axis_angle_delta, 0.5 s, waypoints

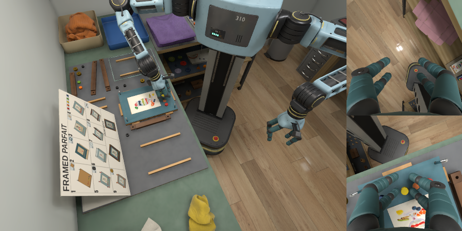R 309 -213 827, -14 31 -94, 91 42 0, 19, tips 19 -19 131, 19 17 131, -19 19 131, -19 -18 131. L 390 345 929, 20 3 -98, 17 -98 0, 56, tips 19 36 131, 19 -36 131, -19 -36 131, -19 36 131. Base. Camera 888 107 1636, -49 -23 -84, -42 91 -1

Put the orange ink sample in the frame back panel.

right position: 0.0 0.0 0.9; gripper: 4.7; thumb: 0.0 -1.4 0.0; index: 0.0 1.6 0.0; middle: 0.0 1.4 0.0; ring: 0.0 -1.5 0.0
left position: 0.0 0.0 0.0; gripper: 5.6; thumb: 0.0 0.1 0.0; index: 0.0 0.0 0.0; middle: 0.0 0.0 0.0; ring: 0.0 0.0 -0.1
